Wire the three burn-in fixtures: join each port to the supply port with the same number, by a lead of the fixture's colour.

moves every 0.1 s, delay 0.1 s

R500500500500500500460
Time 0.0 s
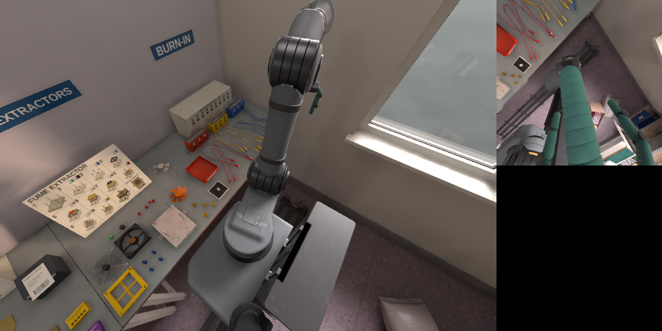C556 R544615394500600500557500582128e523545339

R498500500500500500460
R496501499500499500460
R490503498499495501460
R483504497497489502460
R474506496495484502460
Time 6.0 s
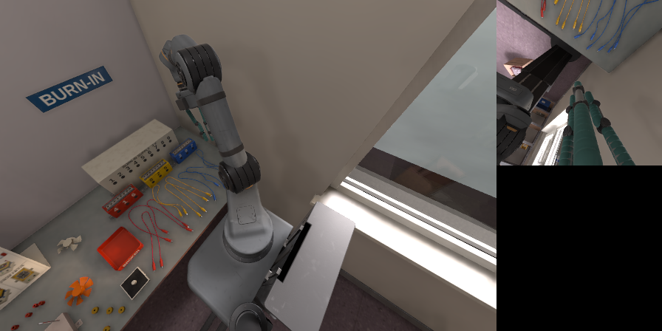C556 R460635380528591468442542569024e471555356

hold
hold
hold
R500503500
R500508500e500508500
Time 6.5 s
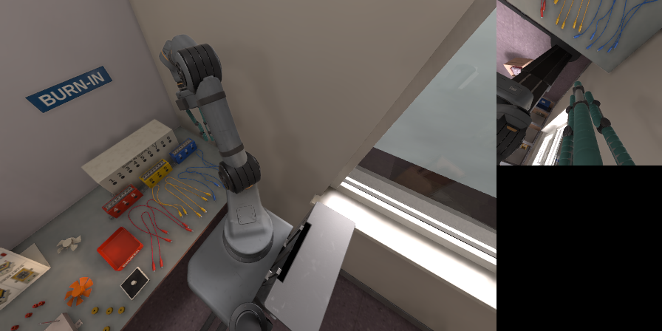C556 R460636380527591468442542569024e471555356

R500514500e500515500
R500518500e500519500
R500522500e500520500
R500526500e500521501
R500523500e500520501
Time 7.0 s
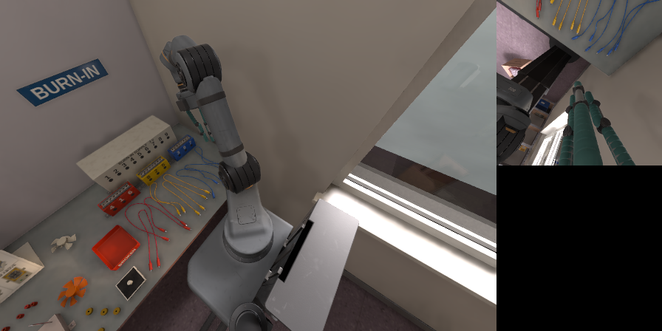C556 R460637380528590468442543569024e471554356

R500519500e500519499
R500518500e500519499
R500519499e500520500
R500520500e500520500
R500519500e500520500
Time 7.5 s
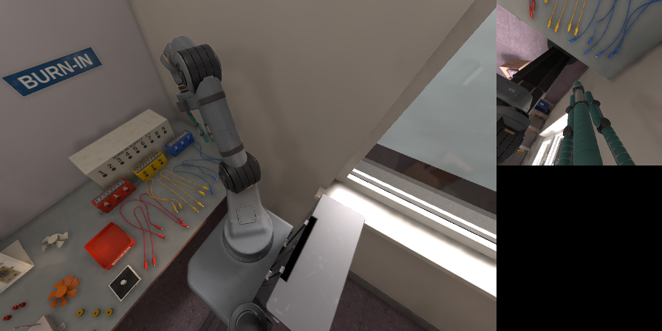C556 R460637380528590468442543569024e471554356

R500520500e500520500
R500521500e500520500
R500521500e500520500
R500519500e500520500
R500519500e500520500
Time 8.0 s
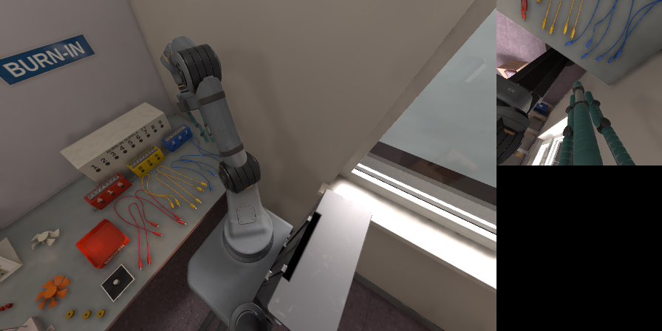C556 R460638380528590468442543569024e471554356

R500519500e500520500
R500520500e500520500
R500519500e500520500
R500519500e500520500
R500516500e501520499
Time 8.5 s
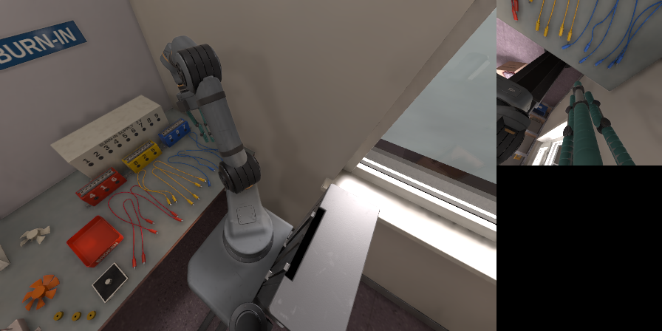C556 R460637380528590468442543569024e471554356

R500511500e501516499
R500505500e500508499
hold
hold
hold
hold
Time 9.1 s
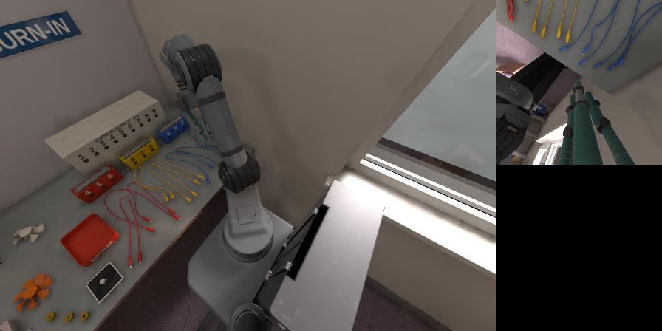C556 R460635380527591468442542569024e471555356

R500503500
R499506500
R498512500499500499500
R497520500498500498500
R495528501494501495500
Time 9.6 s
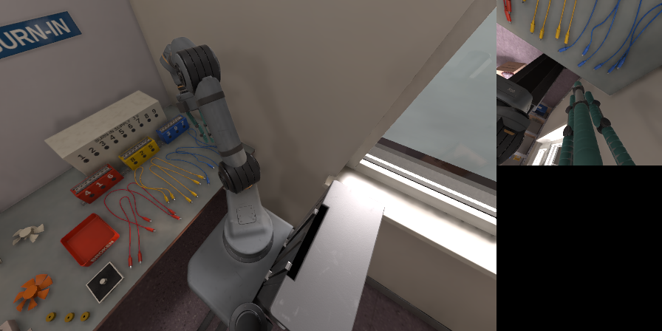C556 R459639380529590467442544569024e470556357

R494533502491501493500
R493538503489501491500
R493541502488501491500
R493539502489501491500
R494536502490500492500
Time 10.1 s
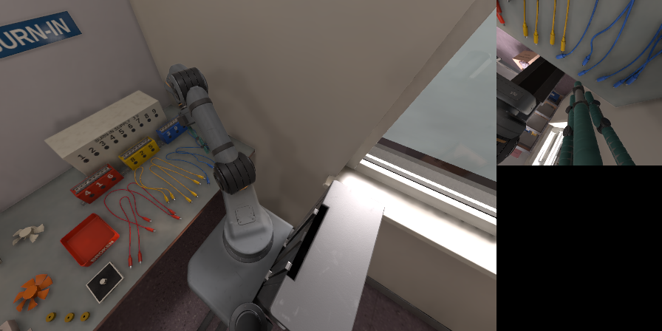C556 R456659380541576449452565559024e457575372

R496529501494500495500
R497522500498500498500
R499513500500500499500
R499506501500500500500
R499502501
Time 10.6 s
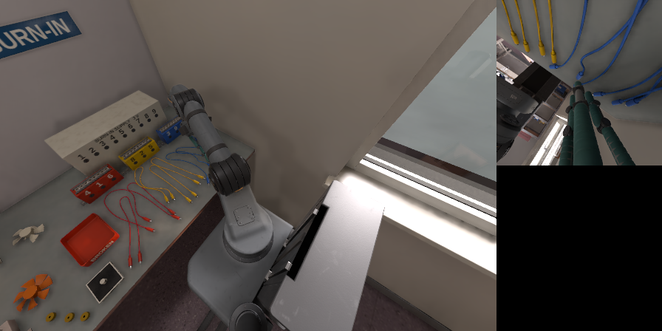C556 R454672380546568443458574553024e449595378

hold
hold
hold
R505502496
R511503490499500499500
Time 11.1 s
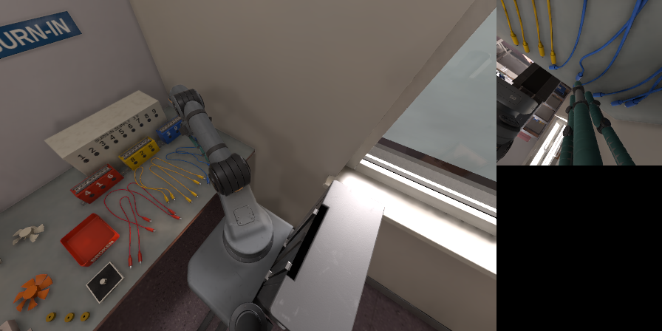C556 R454672380546568443457573553024e449596378

R516505486498500498500
R517507485496500497500
R515508487495500496500
R512509489495500496500
R509509492495501497500
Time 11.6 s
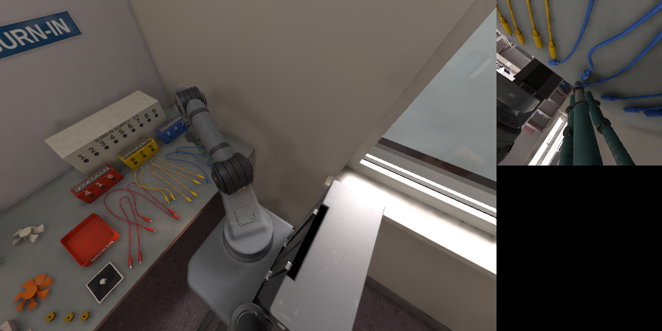C556 R462676373550562439461579548024e451594379

R506508495496501498500
R503506498
R501505499500500499496
R501504499
R501505500500499500478
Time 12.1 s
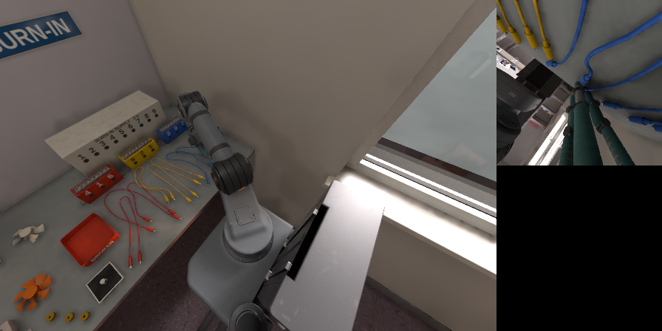C556 R464679371551557436464582545020e451599380

R502505500
R502505500
R502505500
hold
hold
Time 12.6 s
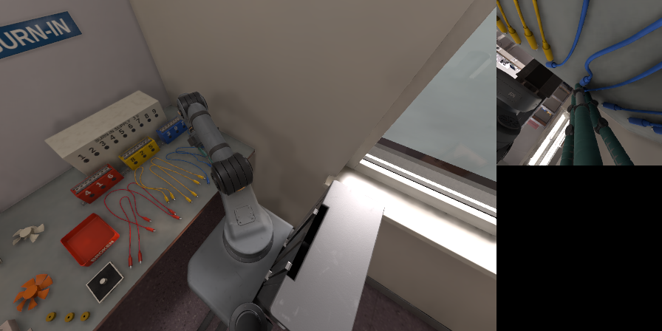C556 R464679371551557436464582545015e451599380

hold
hold
hold
R502502500
R502498500
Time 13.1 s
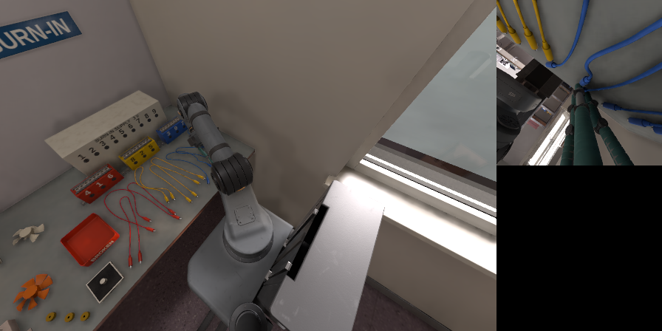C556 R464679371551557436464582545014e451599380

R499488500501502500500
R494478499501506501500
R490476498503516502500
R489480498506526503500
R488484500509531504500
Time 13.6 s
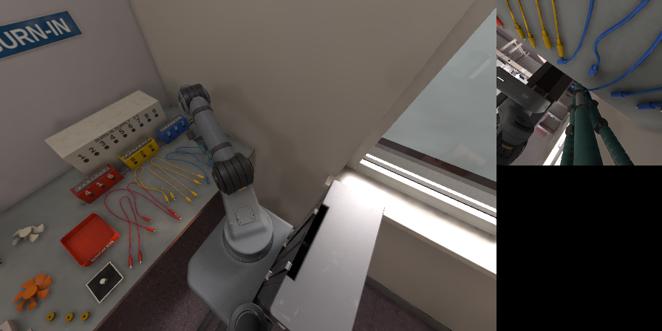C556 R462670371539561431471579554014e455592380

R485486500511532504500
R482488501513532503500e535459488
R481489503514532501500
R481491506513532500500
R480493508512532499500
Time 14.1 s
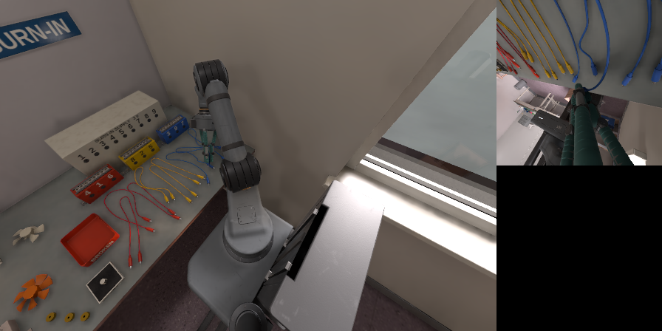C556 R452664371494578438509562578014e473571375

R479495511509532497500
R479496513507532497500
R479498517504532498500
R480499519502532499500
R481501522500532501500
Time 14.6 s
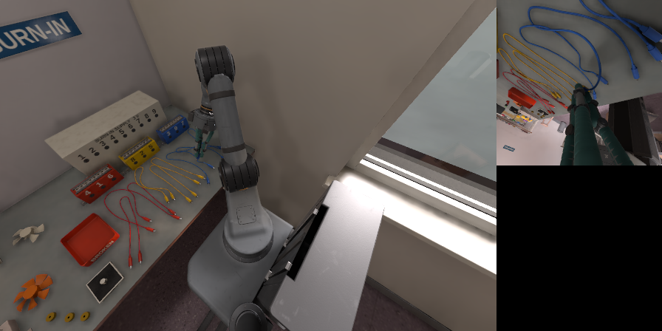C556 R441661379466586462557551564014e479558366

R482502524498532504500
R484503526497531506500
R485503526497530508500
R485504526498530511500
R486505527499529512500
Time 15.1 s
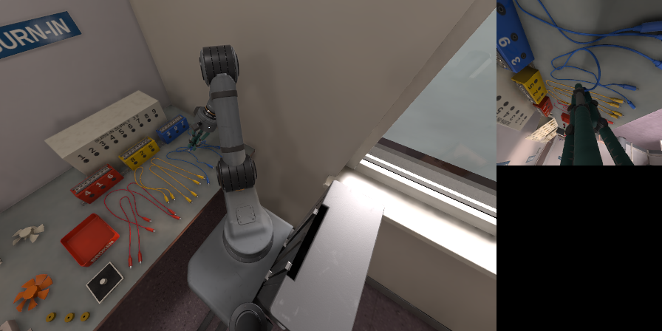C556 R431663392442580485578560519014e482558366

R487506527500528513500
R487506527501529513500
R487507526503529512500
R486507526504528511500
R485509527504528509500
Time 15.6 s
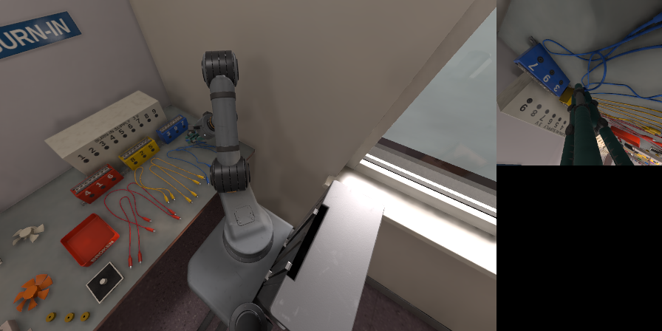C556 R424666407427564523561577480014e482562370

R484510527504525506500
R483510524503516502500
R483509520502507500500
R488505513
R493502506
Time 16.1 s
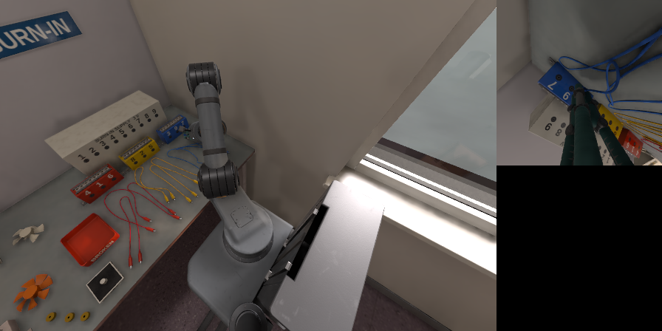C556 R416672419433558547547582466014e469571373

R497501502
hold
R499500500
hold
hold
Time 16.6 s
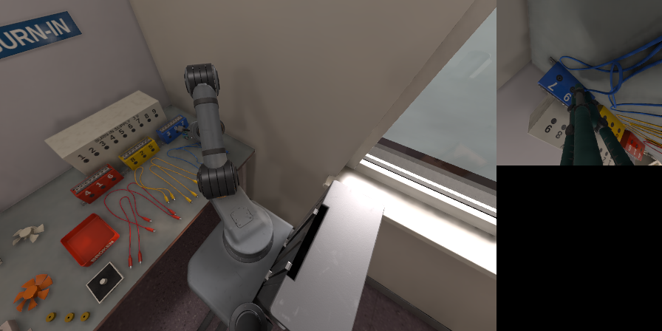C556 R415672420433557547547582467014e467572373

hold
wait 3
R499500501
R497500502
R494500502499501499500
R493500503
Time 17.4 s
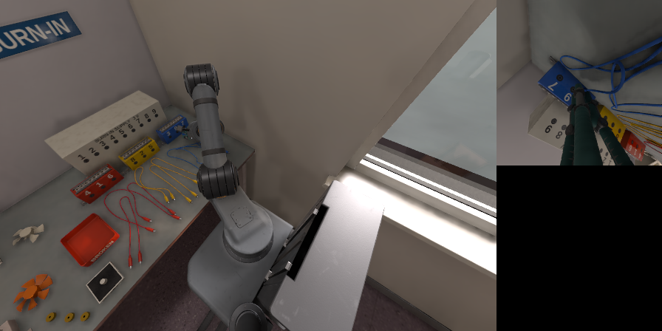C556 R414672420433558547547582467014e466572373

R492499503500501499500
R491499503500501499500
R491500503499501499500
R492500504
R493500504
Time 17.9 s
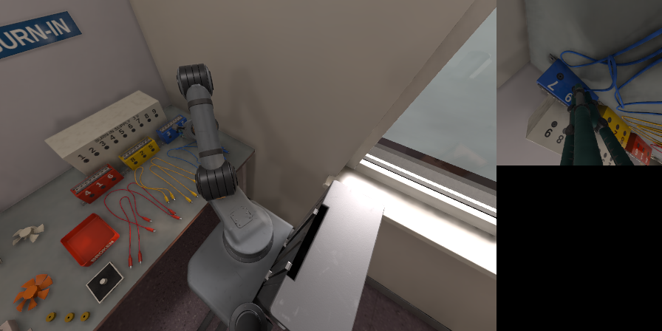C556 R409672422435559548548580465014e462571371

R494500503
R495500503500500499500
R496500503
R497499502
R496499503
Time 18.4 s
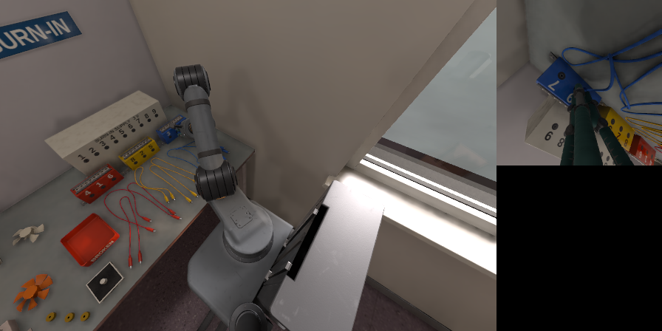C556 R407672424436560548549580464014e460572370

hold
R496500503
hold
hold
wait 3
R494500504
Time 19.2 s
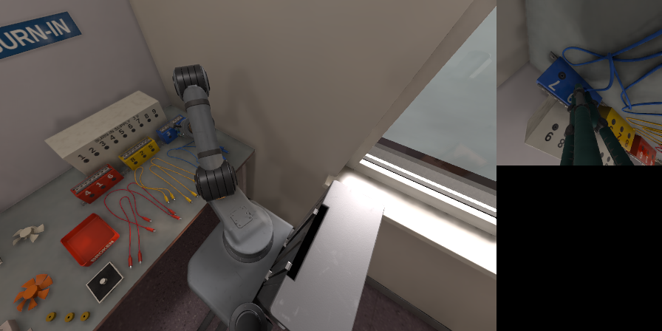C556 R406672424436561547549579464014e459572370

R492500505
R491500506
R490500507
R491500506
hold
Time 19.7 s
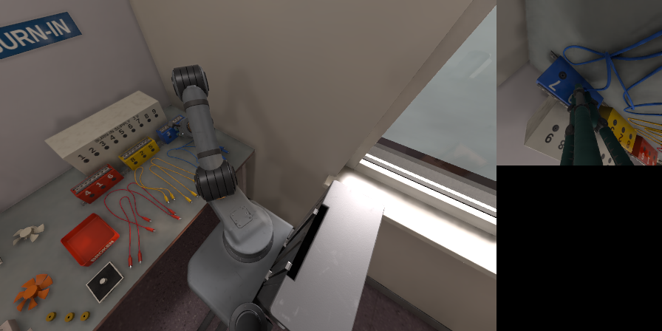C556 R405672425436561547549579464014e458572370

R495499504
R497499502
hold
hold
hold
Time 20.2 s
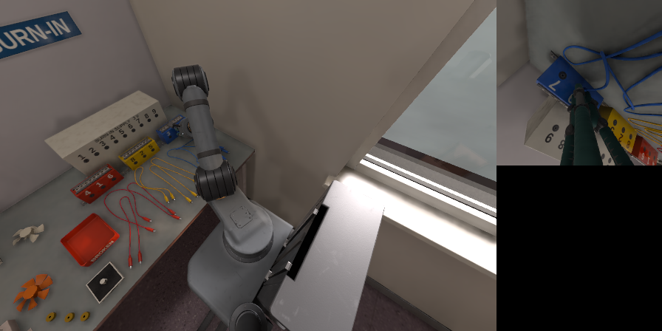C556 R405672425436561547549579464014e459572370

R498499501
R499499501
R500499500
R501499499
hold
hold
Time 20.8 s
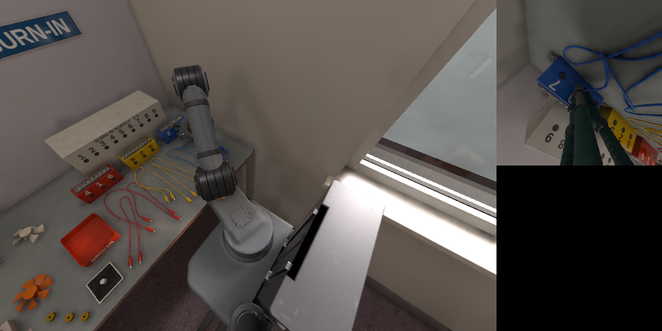C556 R405672425436560548549580464014e459572370

hold
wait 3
R500499500500500500510
R500499500500500500505
hold
hold
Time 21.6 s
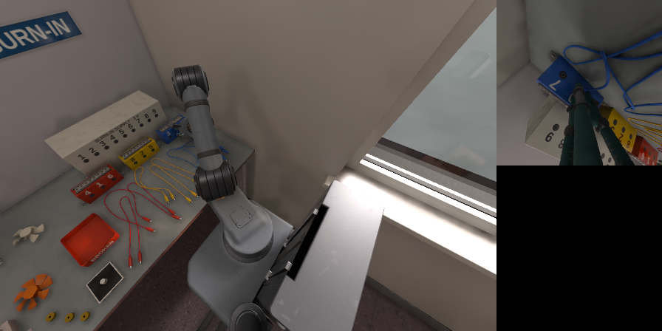C556 R405672425436560548548580464019e459572370

hold
hold
R502499499500500500505
R504496497
R508492493
R511487490500498500500
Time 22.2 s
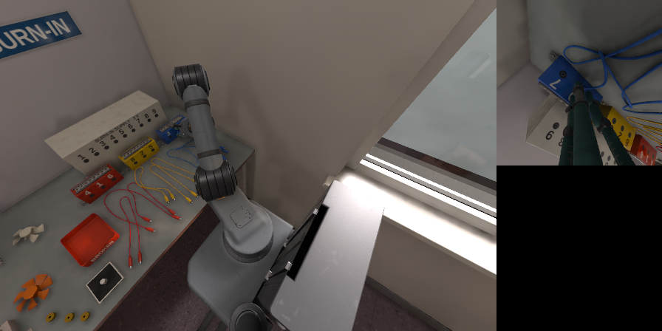C556 R406671424436560548549580464024e460571369

R514485487499491498500
R516486485497484496500
R515489485495480493500
R513491486495478490500
R512493487495477487500
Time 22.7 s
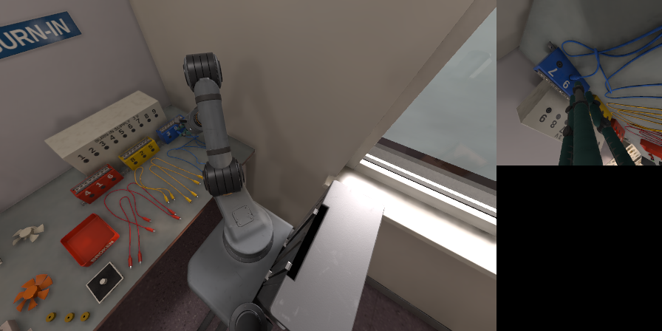C556 R414663416432567529562574474024e470563367

R513494488496478486500
R514494489497479485500
R513495488498479485500
R513496488500479485500
R513496487501479484500
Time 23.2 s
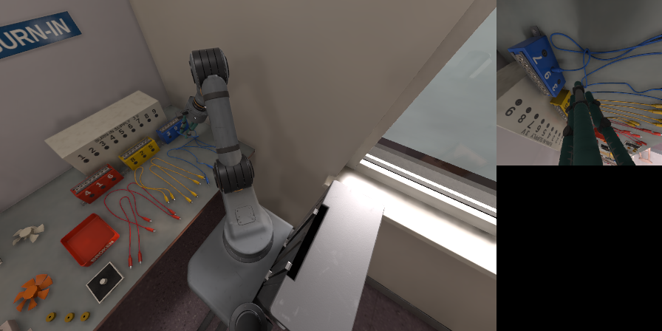C556 R421660409447585500585553501024e475560366

R513496487502478484500
R512497487503478485500
R513497488504478487500
R513497488504478488500
R514497487505477489500
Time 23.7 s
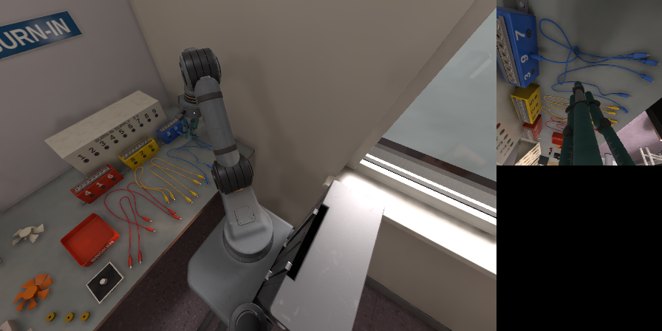C556 R428658403474596489587528540024e470559363

R514498487506476490500
R515499488505475492500
R516499489504475494500
R518499491503475496500
R518500493502474498500
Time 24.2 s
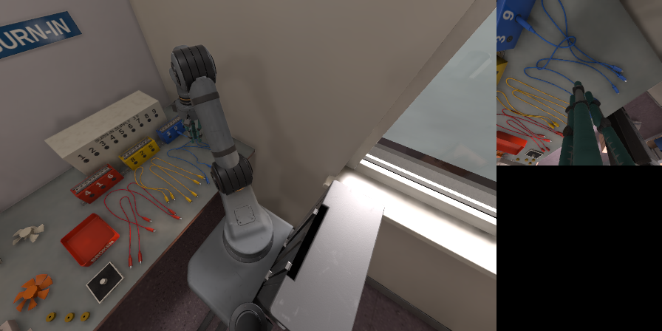C556 R437657396493599492562511577024e468556357

R517500494500474499500
R517501496497474500500
R516502498494474501500
R516502500492474502500
R514502501491475501500
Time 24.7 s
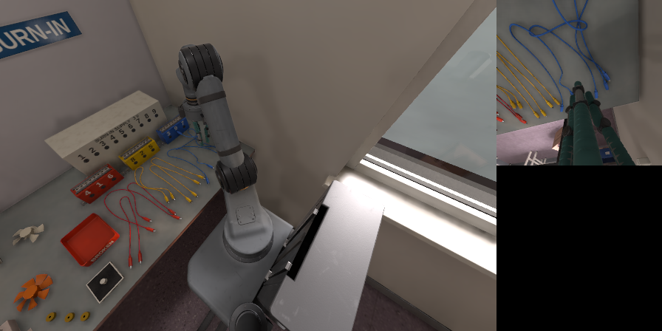C556 R446657394498599486517515597024e472555358

R513503503489475500500
R512504504488475499500
R511504506487476498500
R510504507487476496500
R508506507487476495500
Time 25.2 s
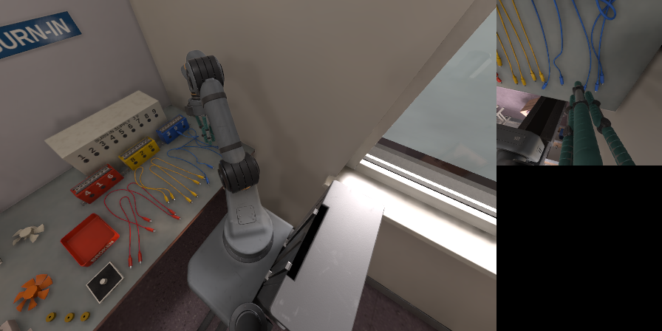C556 R453658397510593466472536589024e470567371

R507507507487476493500
R507507508489476492500
R505507508490475492500
R504508507491475492500
R504510507494475492500
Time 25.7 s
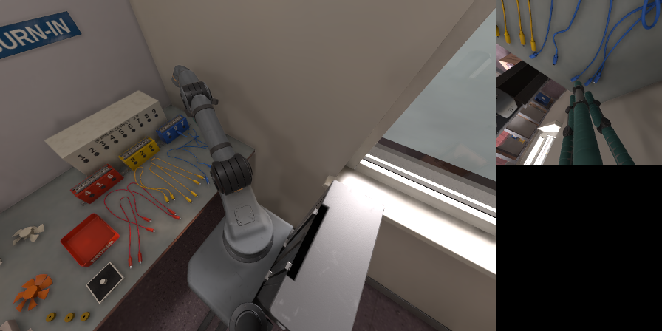C556 R457662401540581458443558558024e457590380

R505511508496477494500
R505514508498484496500
R503517508500493498500
R501513505500498500500
R501506502
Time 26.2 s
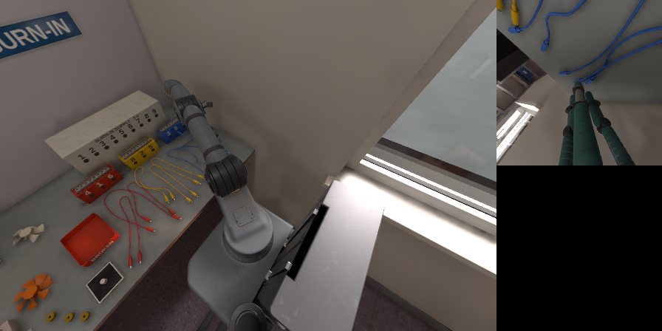C556 R459670404557575467435566537024e447601379

hold
R500501500
hold
hold
R506499497500500499500
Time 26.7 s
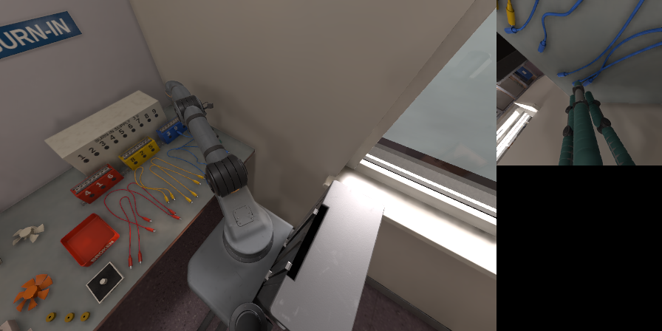C556 R459671405557576468434565537024e448602379

R512500493
R517502490499499498500
R519504489498499497500
R516506489497499495500
R514508491496499494500
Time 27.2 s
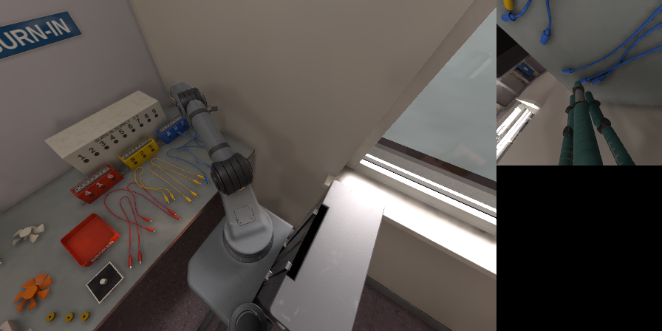C556 R467672400561572467437569535024e451595379

R510509494496500494500
R506509497498500496500
R502509498499499498500
R500507499
R499506501
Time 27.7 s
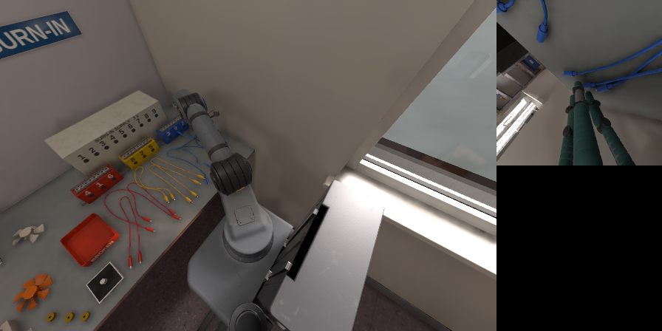C556 R471677398566566464442575531024e450600380

R499504502
R496502503
R493501504
R491500504
R492500504
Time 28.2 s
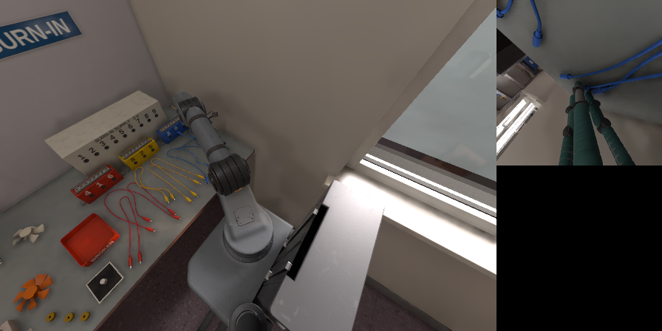C556 R469678399566566464442575531024e449604380

R493501504
R495501503
R496501501
R499500501500500500500
hold
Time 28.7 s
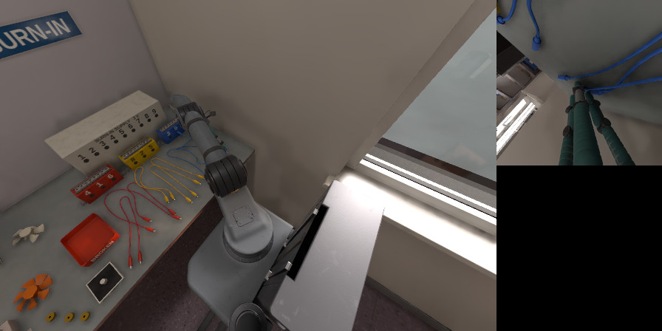C556 R466678401566566464442575531024e446609380

hold
hold
hold
R498501499
R496502499499499500496
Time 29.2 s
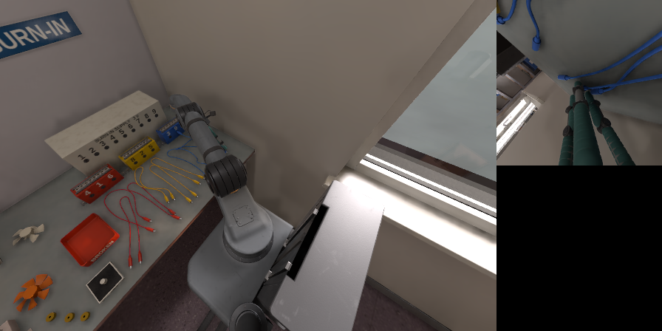C556 R466678401566566464442575531024e446610380

R496503499
R498503500500500500476
hold
R500502500
hold
